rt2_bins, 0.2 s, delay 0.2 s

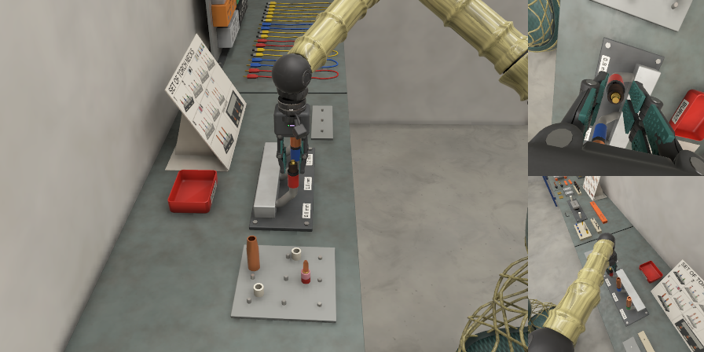R 728 -196 164, 0 0 -100, 99 -16 0, 33. Base. Camera 825 870 879, -2 -82 -58, -100 6 -5

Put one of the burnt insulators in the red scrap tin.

0 128 128 128 128 128 128 222 128 128 128
